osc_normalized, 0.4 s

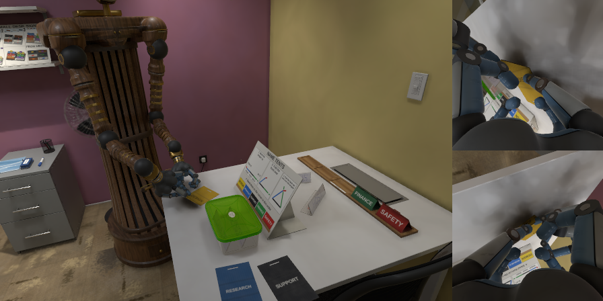R 623 -59 54, -9 57 -81, -13 80 58, 13, tips 0 2 178, 34 0 132, 0 34 132, -34 0 132. L 604 12 15, 70 -22 -68, -71 -30 -64, 14, tips 0 -1 178, 34 0 132, 0 -34 132, -34 0 132. Base. Camera 1652 -617 814, -68 60 -42, 67 74 -5

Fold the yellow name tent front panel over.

[0.019, -0.172, -0.136, 0.006, -0.003, 0.094, 0.87, 0.000, -0.012, 0.003, 0.000, 0.000, 0.000, 0.000, 0.000, 0.000, 0.000, 0.000, 0.000, 0.005, 0.000, 0.016, 0.000, 0.000, 0.000, 0.71, 0.000, 0.015, 0.007, 0.000, 0.000, 0.000, 0.000, 0.000, 0.000, 0.000, 0.000, 0.000, 0.000, 0.000, 0.000]
